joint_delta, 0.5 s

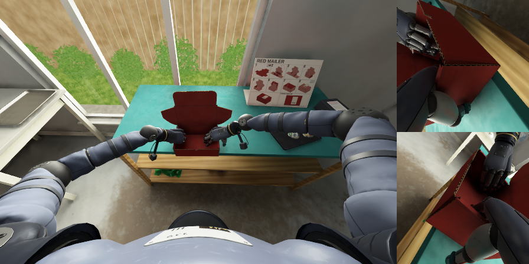R joints 80 37 -117 87 -58 26 112, 511 -97 827, 11 4 -99, 2 100 4, 80, tips 15 1 126, 20 95 127, 4 99 125, -13 96 122, -28 96 106. L joints 43 42 -70 95 -119 36 123, 546 114 818, 53 4 -84, 3 100 7, 3, tips 14 -38 122, 17 -56 123, 5 -56 123, -13 -55 121, -28 -58 110. Torso joints 746. Base. Head 0 53. Camera 122 0 1449, 61 0 -80, 0 -100 0

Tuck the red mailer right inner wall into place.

R495505502495503507492492t500505500i500499500m500498500r500500500l500500500 L494500495488512484479497t507465481i503518492m500507497r501504498l500500500
